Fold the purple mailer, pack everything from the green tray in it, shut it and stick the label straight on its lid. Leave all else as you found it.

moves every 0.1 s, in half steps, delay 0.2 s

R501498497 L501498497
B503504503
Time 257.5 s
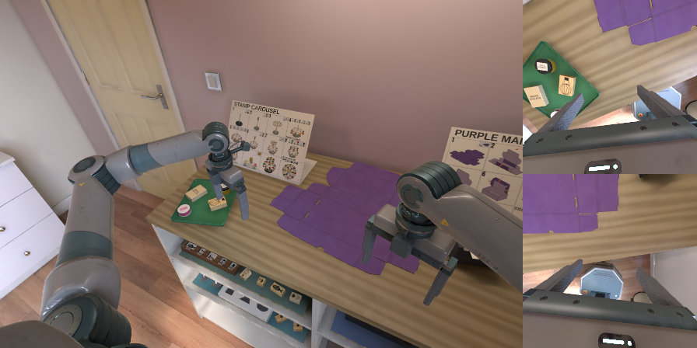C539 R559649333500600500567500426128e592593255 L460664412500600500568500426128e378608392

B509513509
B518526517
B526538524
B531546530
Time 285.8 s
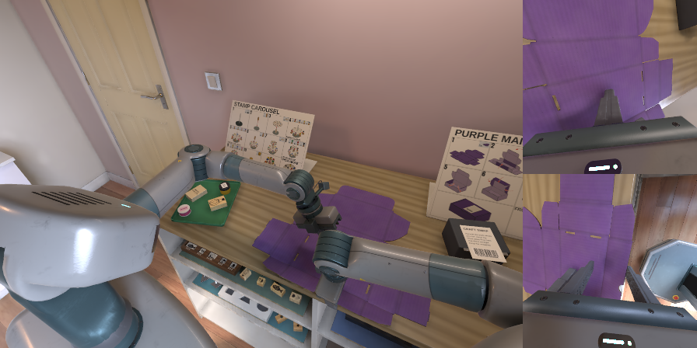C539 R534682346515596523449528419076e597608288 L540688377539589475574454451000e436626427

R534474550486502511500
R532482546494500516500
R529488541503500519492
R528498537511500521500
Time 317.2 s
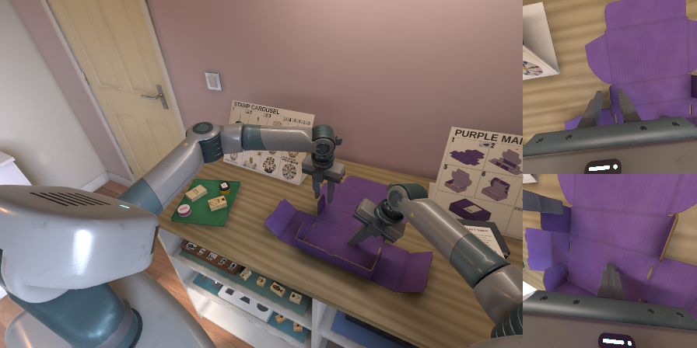C539 R553688388464591522578543454000e594627291 L538678429507599512584500445037e449605423

hold
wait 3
L496496500500500500505
L491492496
L485484488
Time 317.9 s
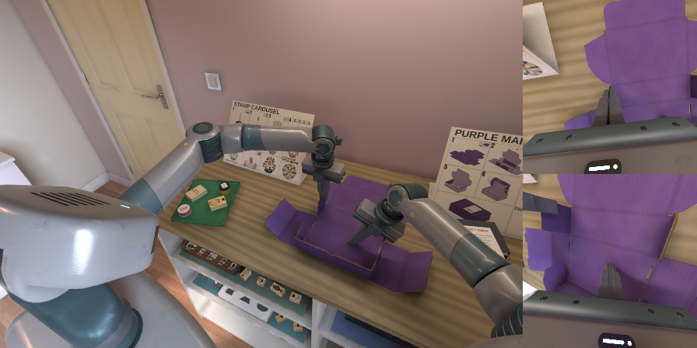C539 R553688388463590522578543454000e594627291 L539678429508599512584500445002e449605423

L479478478
L472474468
L469472458
L465476449
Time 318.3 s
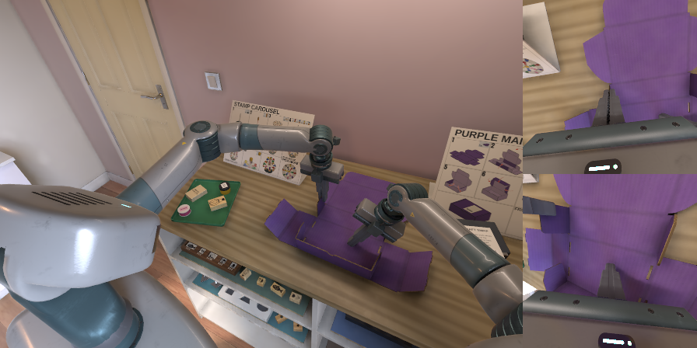C539 R553688388463590522578543454000e594627291 L537677428509599513584499445003e447605424

L462480444498502504505
L461490439e483488506
L460500438e483492506
L461512439e483498506
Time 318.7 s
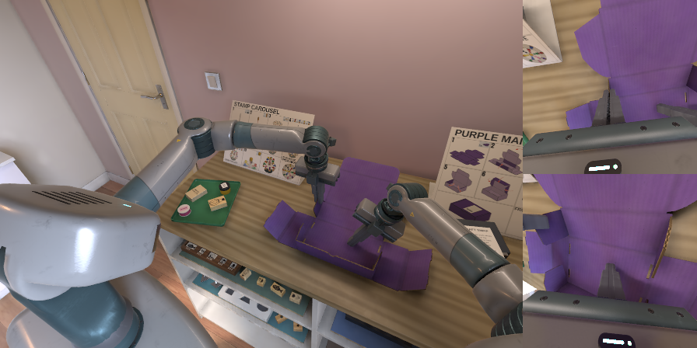C539 R553688388463591521578542454000e594627291 L532673422509599514585500447003e443602425

L463522443e489506505
L467530448
R503544498498502497500 L471536454
L476538463
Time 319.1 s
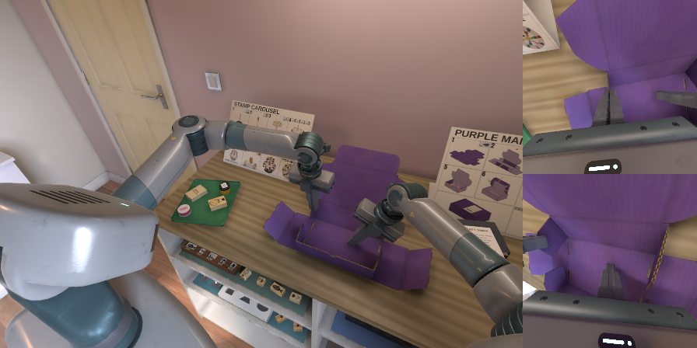C539 R553688388463591522578542454000e594627291 L527673414510599514584500446003e439601427

L481538470
hold
L492522488
hold
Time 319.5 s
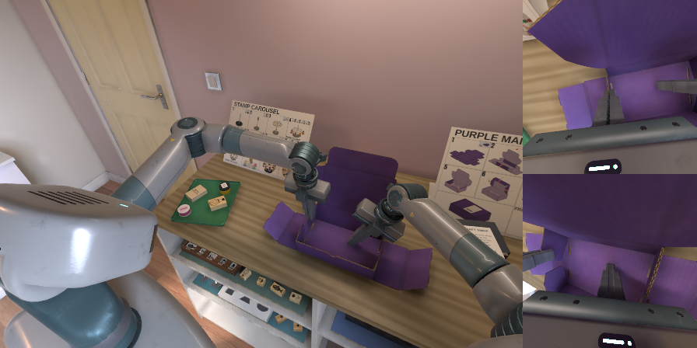C539 R553688388463590522578543454000e594627291 L523677408509599514584500446003e438603427

hold
hold
hold
L498524497497498502500
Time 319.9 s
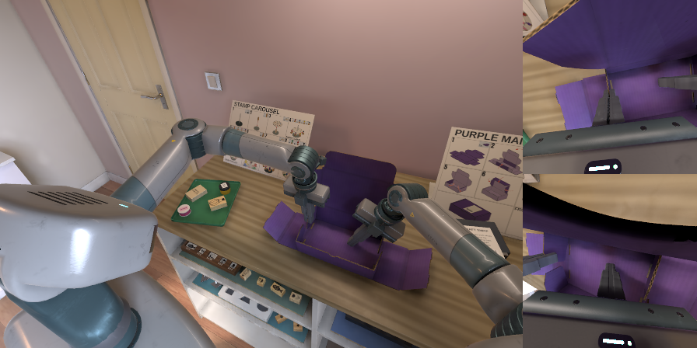C539 R553688388463590522578543454000e594627291 L522678406509599513584500445002e438604427

L496538493497494502500
L494552490497492502500
L493558493498490501500
L496550498
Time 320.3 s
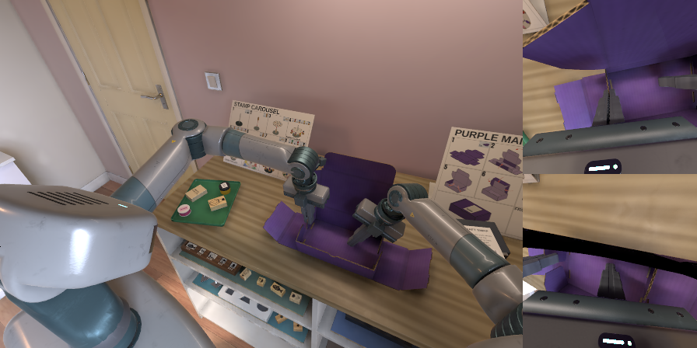C539 R553688388463590522578543454000e594627291 L522679405508599513584500446003e438605427

R502544496 L496540500
hold
L494526502497496502500
hold
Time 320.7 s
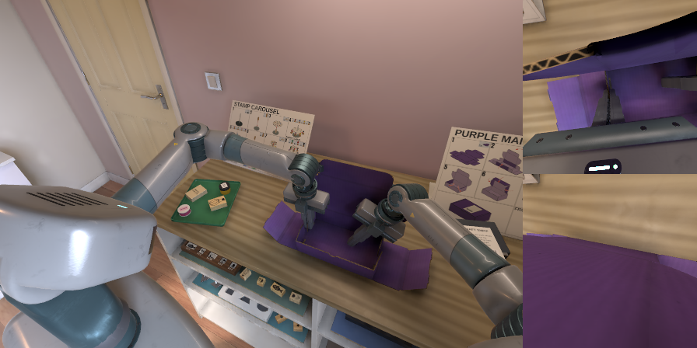C539 R553688388463590522578543454000e594627291 L522683404508599513586500449003e439607427

hold
hold
R505502490496500493500 L494520502498498501490
R509458477494500490500
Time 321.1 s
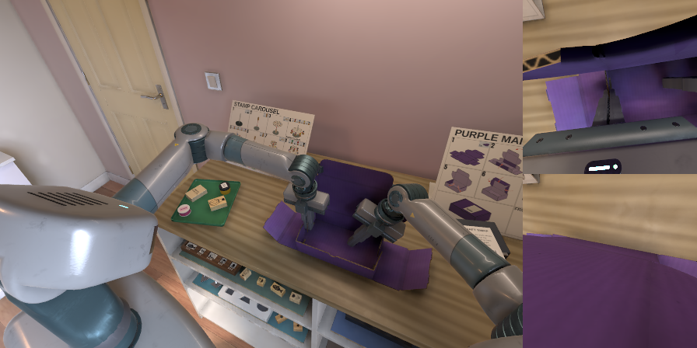C539 R553688388463590522578543454000e594627291 L522685404508599513586500450002e439608427

R514422455489500483500 L494522502
R522394431486500478500 L494526502
R524384418486498474500 L493526497
R530400405481498470500
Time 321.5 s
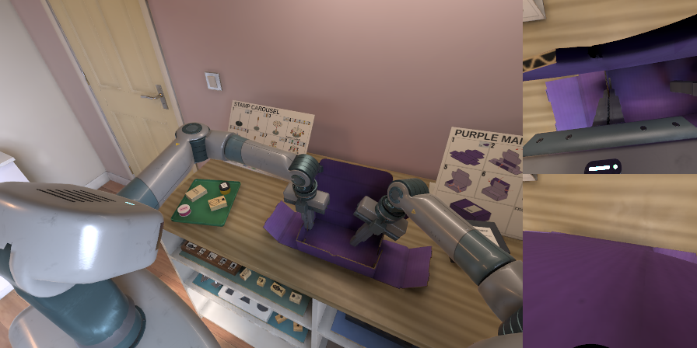C539 R554683385468593519580538453000e595624290 L522685405508599513587500450002e438607427

R537436394477498465500 L493528497
R542470390476498463500 L493532497
R533502415482500471500
R523522450488500481500
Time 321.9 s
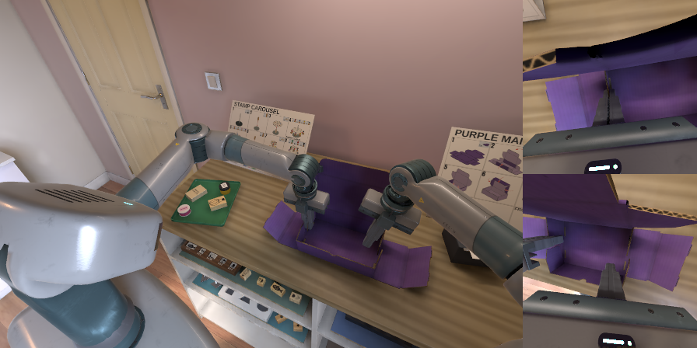C539 R559668370484598511585520451000e598610284 L522685405508599513587500450002e438608427

R515534486
R513540509
R513536520
R511532521
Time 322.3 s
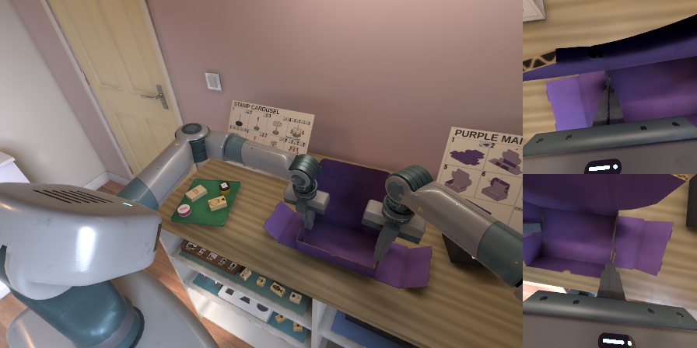C539 R563671362494600505586508450000e599608281 L522685405508599513587500450002e438608427

R508524516
R504516510
R502492506e497490507 Le499520503
R508468505e501478497
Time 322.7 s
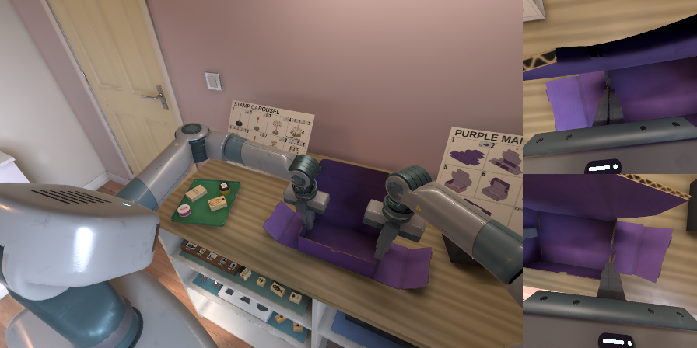C539 R565673365494600504586507450000e599609283 L522685404508599513587500450002e439608427

R537460498503500505500e507482477
R571462488505500508500e513490454
R601482476508500512500e517504434
R615500469506500510500 Le504514500
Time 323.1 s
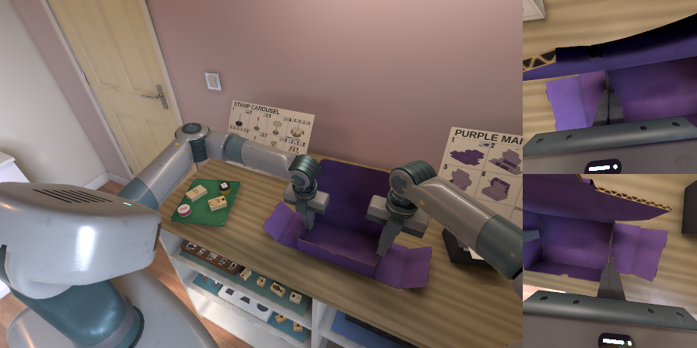C539 R566670365493600504586508450000e599607283 L522685404508599513587500450002e439607427

R619514464505500508500e515516434
R617524461504500507500
R615532457503500505500
R611532458502500503500
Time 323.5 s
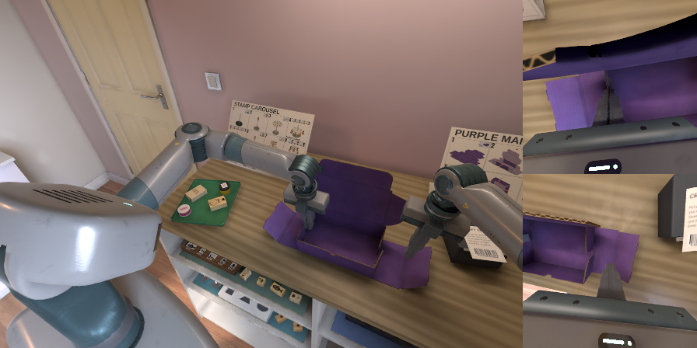C539 R585669361487599508586515451000e601607273 L522685404508599513587500450002e438607427

R581524467
hold
hold
hold
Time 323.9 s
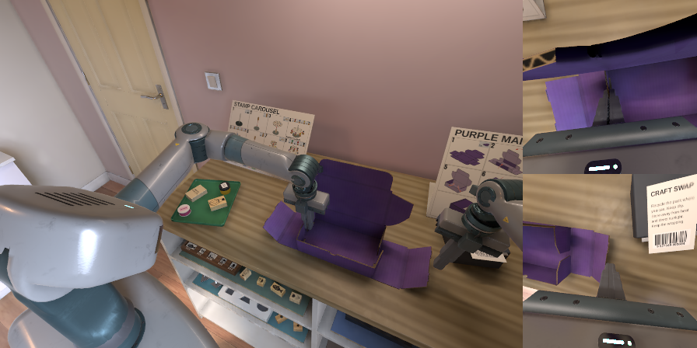C539 R600673355484598509585518451000e603611265 L522685404508599513587500450002e438607427

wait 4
R497498502
R495498503
hold
hold
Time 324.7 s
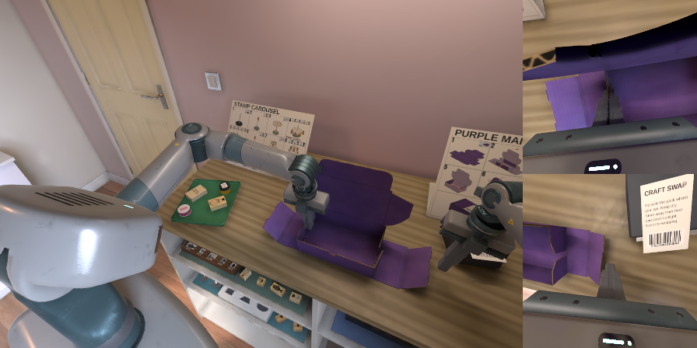C539 R602674354485598509585517451000e603612264 L522685404508599513587500450002e438607427

hold
hold
R497532507500498500500
R494564513
R486580516503498505500
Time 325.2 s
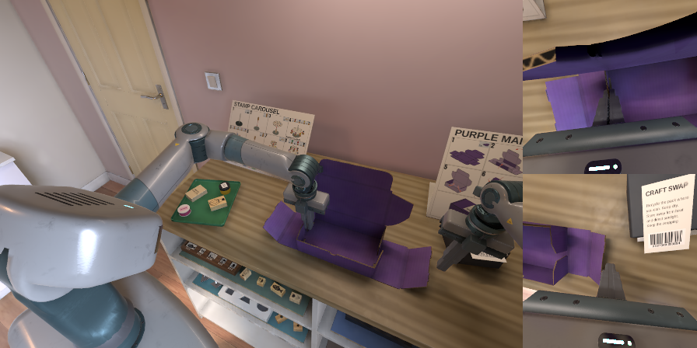C539 R601674354485598509585517451000e603612264 L522685404508599513587500450002e438607427

R479574518506498510500
R466540522512498519500
R457508525515500524500
R453488527
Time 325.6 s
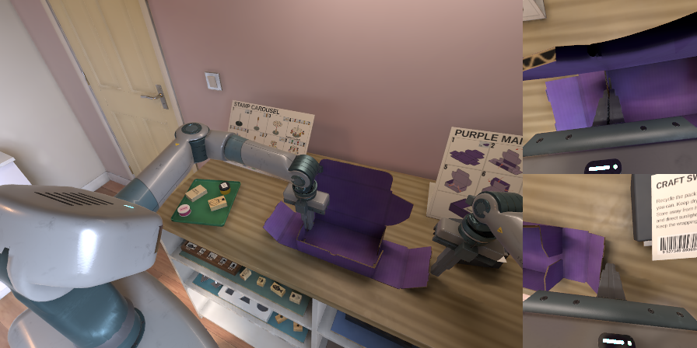C539 R600682356484598509586519452000e602617265 L522685404508599513587500450002e438607427

R457478525
R457470525
R457460525500500504500
R457454525502500506500e498480523
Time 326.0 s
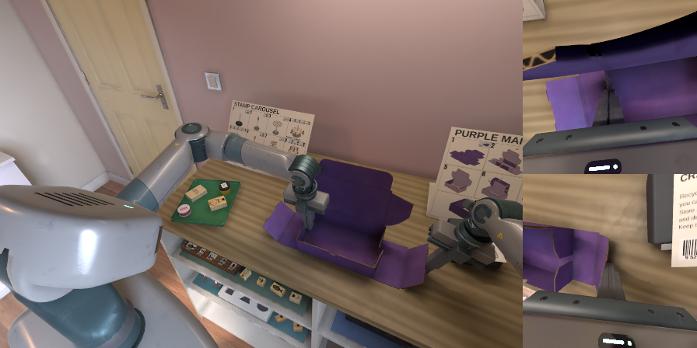C539 R594684359473595516583531454000e602620265 L522685404508599513587500450002e438607427

R457452525502500506514
R453454527503500505500
R446458530504500507519
R441466533506500510500
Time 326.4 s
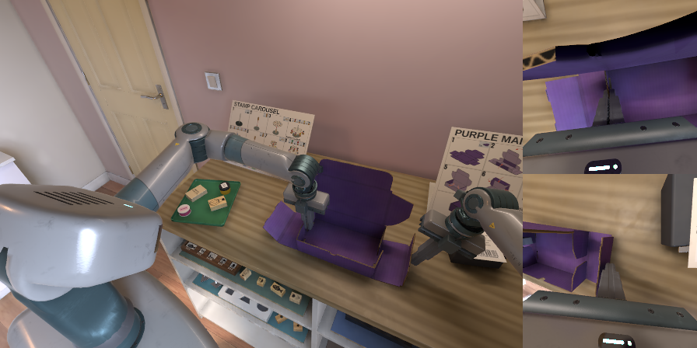C539 R588678363471594516582533454003e602617267 L522685404508599513587500450002e438607427

R437474535508498512500
R439482534508500516500
R445488533508500516500
R460494523506500513500
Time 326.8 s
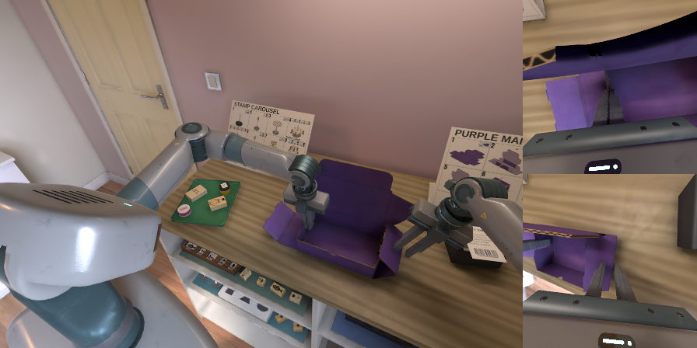C539 R581672367468593519581537454022e602616270 L522685404508599513587500450002e439607427

hold
hold
hold
hold
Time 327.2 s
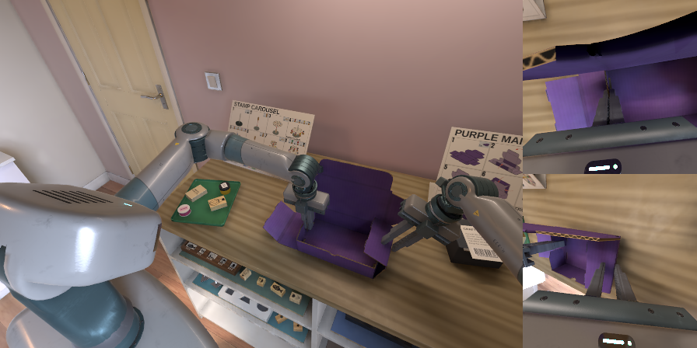C539 R573670371461589522578545456022e601618272 L522685404508599513587500450002e439607427

hold
R484502512503500505500
R472502520504500507500
R472510520499500498500
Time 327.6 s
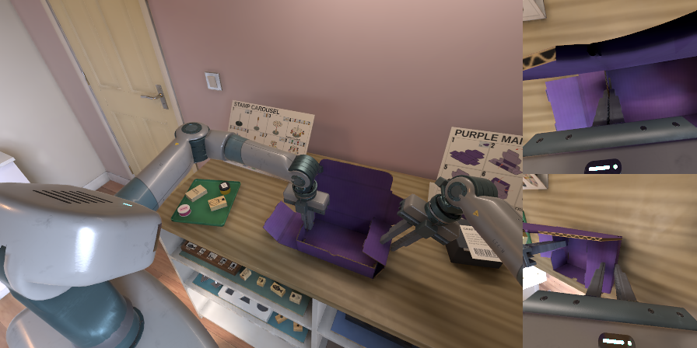C539 R572670372460589522578546457022e601618272 L522685404508599513587500450002e439607427

R481520515491500487503
R488530508486500474500e491476546
R495536503480500465500
R498540501477500460500
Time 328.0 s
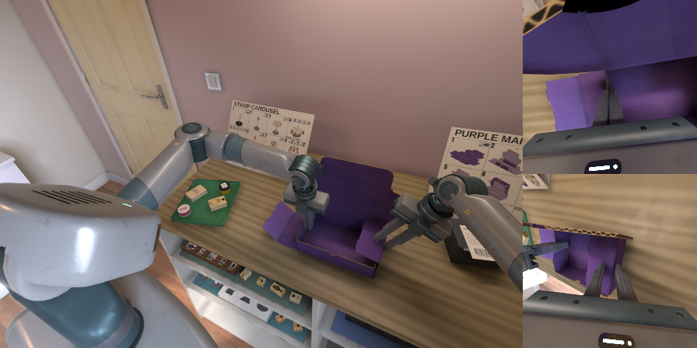C539 R569671374461590522578544456026e601618275 L522685404508599513587500450002e439607427

R500542500475500457500
R504538500476500458500
R506538498479500464500
R508530497481500467500
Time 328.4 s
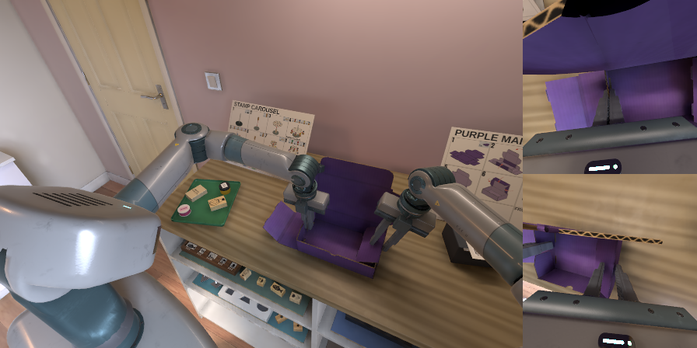C539 R568675374480597512585523453026e599613283 L522685405508599513587500450002e439607427

R507528496482500469500
R503520498480500465500
R503518498479500464500
hold
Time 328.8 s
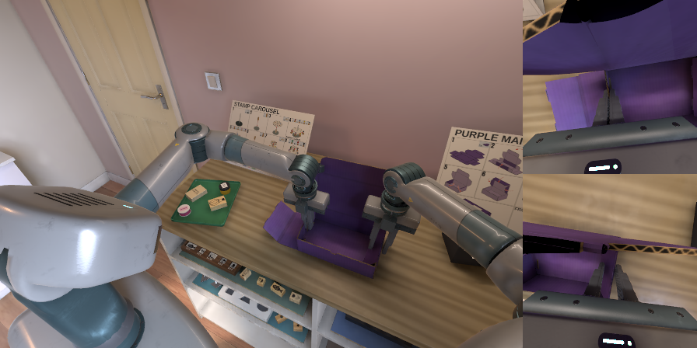C539 R568679375496600502587504452026e596610291 L522685405508599513587500450002e439607427

R504508500494500487493
R504506500501500502500
R503504498508500512490
R502502499509500513490 L496532498
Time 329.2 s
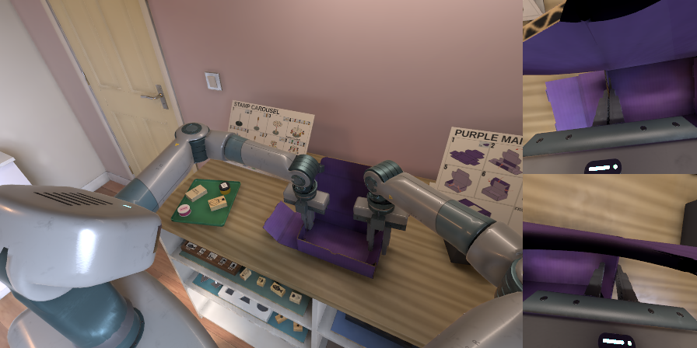C539 R568681374509600495587490452021e592608298 L522685405507599513587500450002e439607427

R502502499509500513500 L496532498498502501500
R500502500505500508495
hold
R498504501
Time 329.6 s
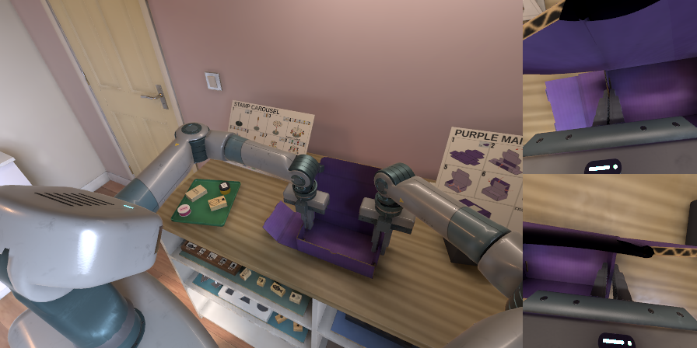C539 R569681374501600500587499451009e594609294 L522685405507599513587500451002e439607427

R498508501
R498512501
R498516501500500500496
hold
R498518501
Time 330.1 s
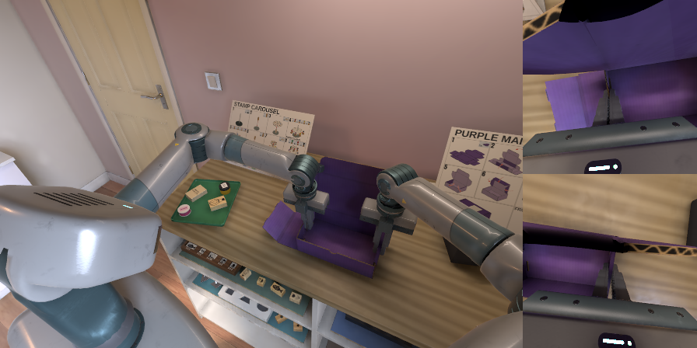C539 R569681374500600500587500451008e595610293 L522685405507599513587500451002e439607427

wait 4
R501500502500500500500 L501502502500500500500
hold
hold
hold
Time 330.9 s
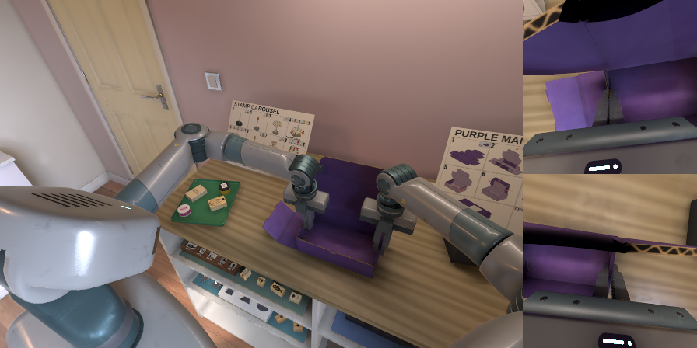C539 R569681374501600500587500451008e595610293 L522685405507599513587500451002e439607427

hold
R496510493 L495516492498502501500
R493516493498500501500 L492528488
R494518494 L492530488
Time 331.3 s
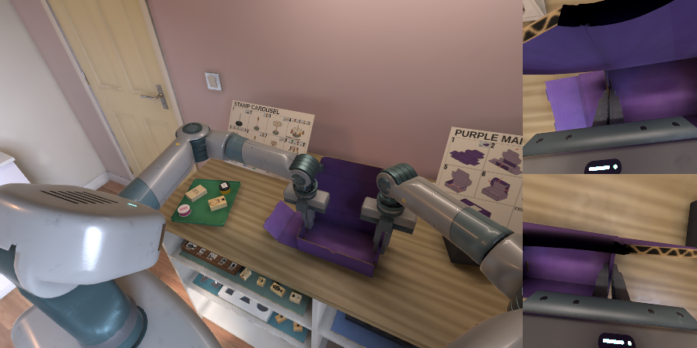C539 R569681374501600500587500451008e595610293 L522685405507599513587500451002e438607427

hold
hold
hold
hold
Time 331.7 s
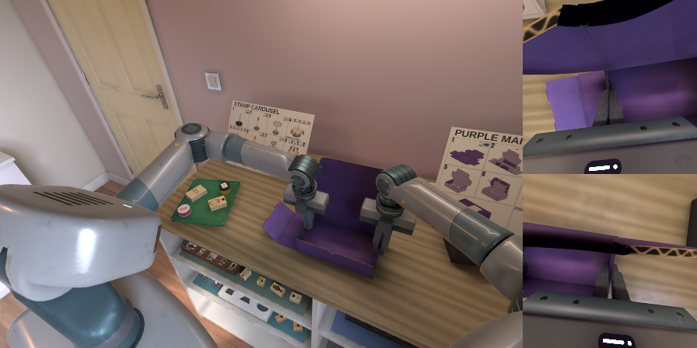C539 R569681374501600500587500451008e595610293 L521685404507599513587500451002e439608427

L497532495497504502525
hold
L498530497
hold
L499494498
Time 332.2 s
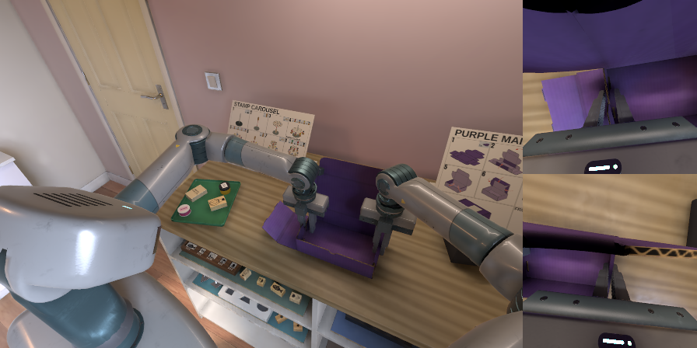C539 R569681374500600500587500451008e595610293 L521688404506599512587501450027e439610427

L499456498
L499412498
L503374498e500426496
L507366488502502496500e500420493
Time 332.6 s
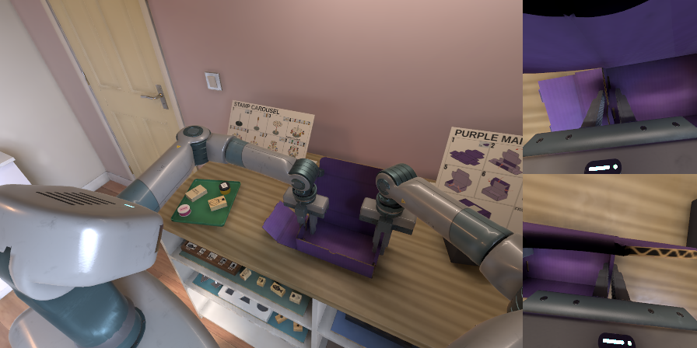C539 R569681374500600500587500451008e595610293 L521687404506599512586500450027e439609427

L525392465509512485500
L544432439519526471493
L562466415527536461500
L571486403531540456493
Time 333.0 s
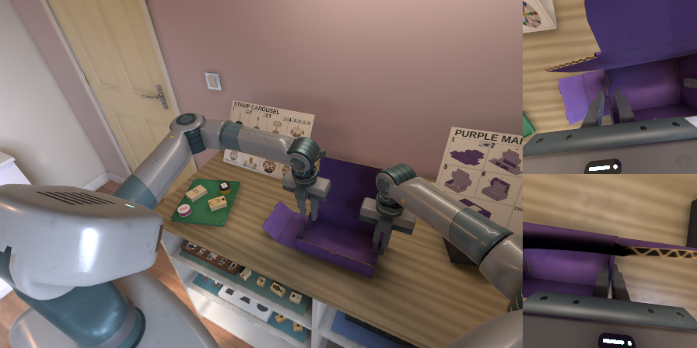C539 R569681374500600500587500451008e595610293 L522669402509599513586499449027e438598427

L574496396530542455500
L575500395529542453495e550522482
L576502397529542453500e557530478
L582502398529542453494e562536475
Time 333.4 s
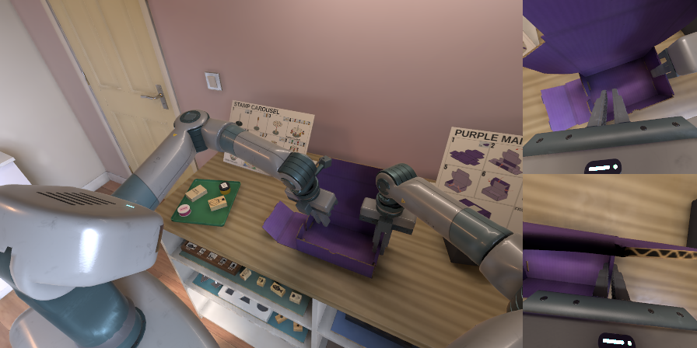C539 R569681374500600500587500451008e595610293 L531664391530593523575492434013e443597424

L592504406525536461500e575542464
L605506416518528469500e582538457
L610512430514520477500
L604518443511516484500
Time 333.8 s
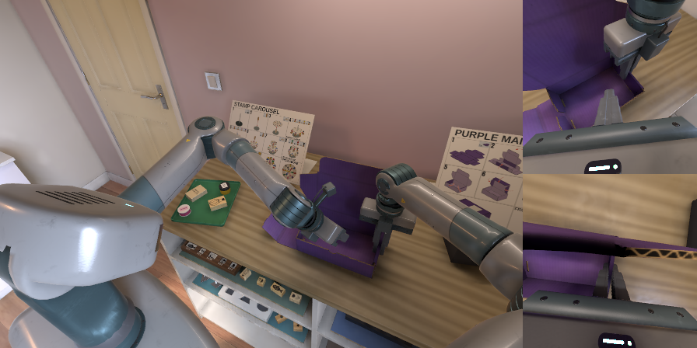C539 R569681374500600500587500451008e595610293 L545665374559576527554488417000e453601421

L571530462507510488500
L534542483
L506550498e503542498
L493552504e495538503
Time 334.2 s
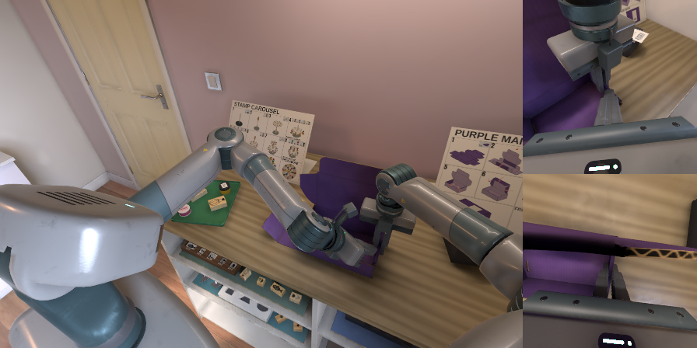C539 R569681374500600500587500451008e595610293 L561668364569568526544489411000e465607414

L492554505
hold
L495550503498500508500
hold
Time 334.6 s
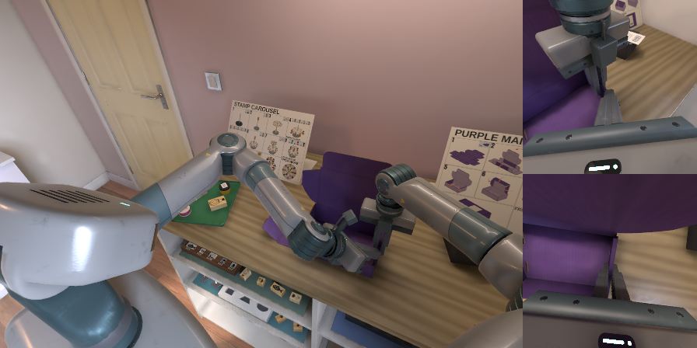C539 R569681374501600500587499451008e595610294 L562670364572564526543488410000e465611414

hold
hold
L493498504
L482460509
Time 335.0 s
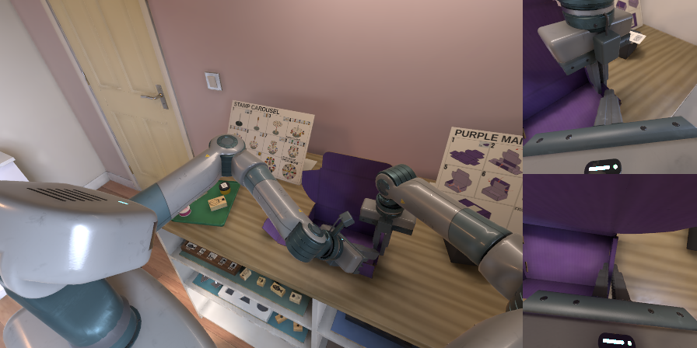C539 R569682374501600500587500451008e595610293 L562671364573563526543488411000e465612414

L447448529e454442529
L412450549e418444550
L387464565497498507500
L382482571494494509500
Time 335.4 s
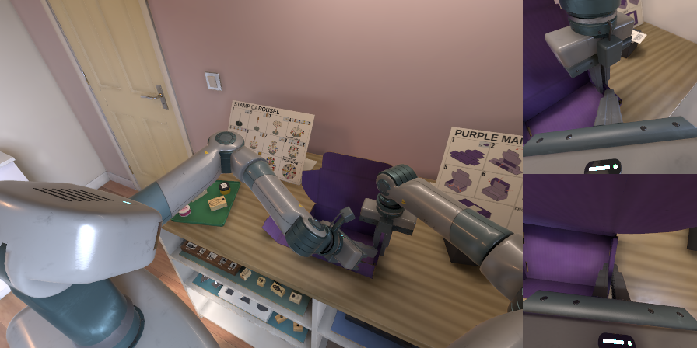C539 R569682374500600500587500452008e595610293 L560668365571566526543489411000e463609415

L392494569485484514500e397478547
L406500565478476521500e413474534
L416504561474470526500e426470526
L420506561472468530500
